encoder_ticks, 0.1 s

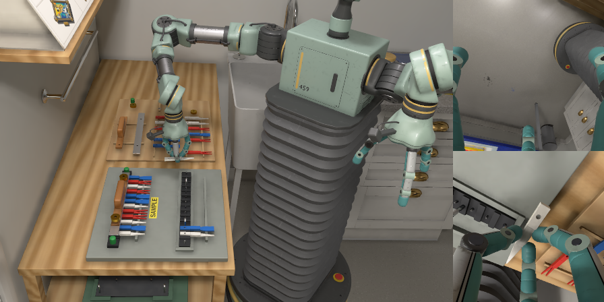R joints 90 70 -116 119 -120 79 -12, 364 -351 886, -6 7 -100, -77 -64 0, 13, tips 0 -17 147, 11 7 146, -12 7 146. L joints 131 46 -114 75 -112 131 -111, 512 366 1260, 0 0 -100, 0 -100 0, 142, tips 0 82 147, 71 -41 147, -71 -41 147. Torso joints 423. Base. Camera 1352 494 1818, -69 -45 -57, -59 81 7
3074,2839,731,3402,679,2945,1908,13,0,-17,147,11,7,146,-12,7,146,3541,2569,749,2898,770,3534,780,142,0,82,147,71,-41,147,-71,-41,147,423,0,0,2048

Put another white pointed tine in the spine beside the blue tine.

3065,2712,772,3334,735,2954,1949,0,0,-11,144,10,3,145,-10,3,145,3542,2569,749,2899,770,3534,780,142,0,82,147,71,-41,147,-71,-41,147,423,0,0,2048
